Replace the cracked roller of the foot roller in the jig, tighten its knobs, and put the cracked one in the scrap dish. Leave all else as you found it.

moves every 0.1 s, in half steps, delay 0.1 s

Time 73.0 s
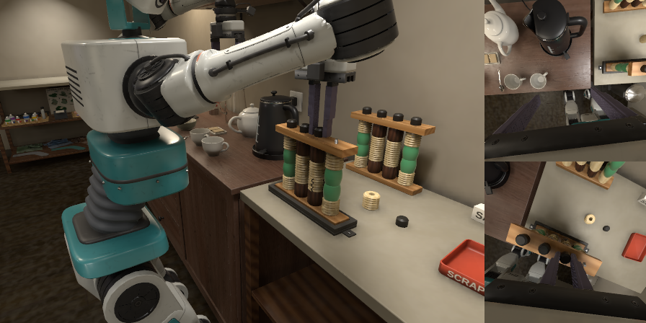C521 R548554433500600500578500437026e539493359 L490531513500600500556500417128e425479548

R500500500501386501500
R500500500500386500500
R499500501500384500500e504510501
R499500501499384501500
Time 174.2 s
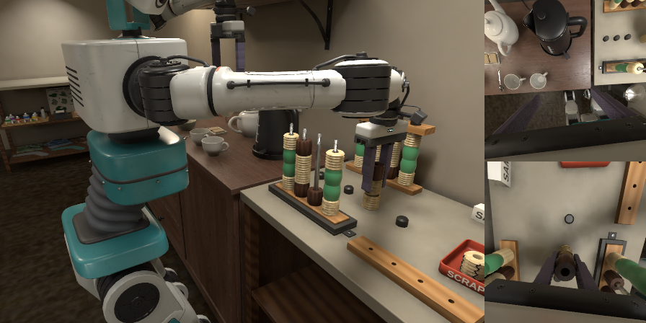C521 R587593437500600500410499456040e548517374 L490532513500600500556500417128e425480548

hold
hold
R500500500500500500516
hold
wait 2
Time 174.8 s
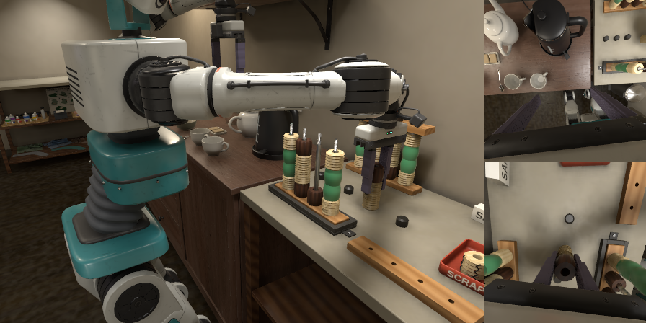C521 R587594437500600500410500456040e548517374 L490531513500600500556500417128e425479548

hold
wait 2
R500506500
R500512500
R499522499
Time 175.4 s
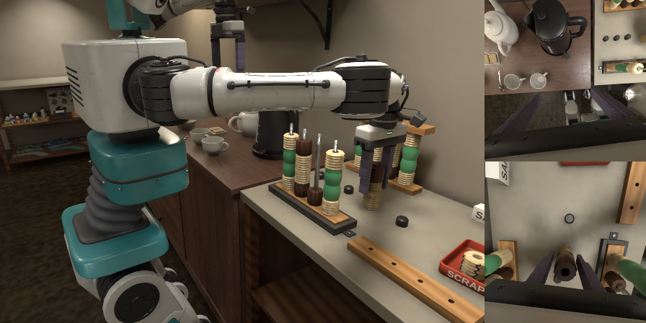C521 R587594437500600500410500456056e548518374 L490531513500600500556500417128e425479548

R499528499
R500524500
R501516501500500500460
R500508500500500500460
